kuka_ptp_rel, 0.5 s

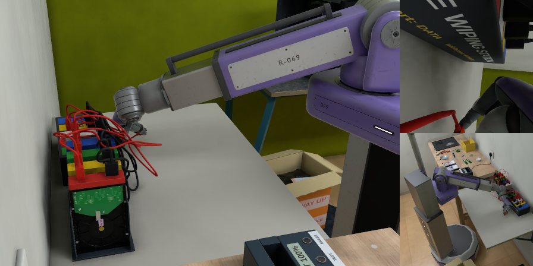R joints 41 69 105 -60 -66 38, 369 -502 40, -70 -21 -69, 32 -95 -4, 0, tips 14 34 123, 16 60 122, 7 32 73, -8 28 67, -17 30 58. Torso joints 705. Base. Camera 914 566 604, -52 -74 -43, -82 57 2

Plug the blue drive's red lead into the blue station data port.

PTP_REL {A1 -0.03, A2 0.28, A3 -1.2, A4 0.11, A5 -0.16, A6 -0.25}
GRIP(0.3)
SET_middle({middle_x 0.0, middle_y 1.0, middle_z -0.1})
SET_ring({ring_x 0.1, ring_y 1.2, ring_z -0.8})
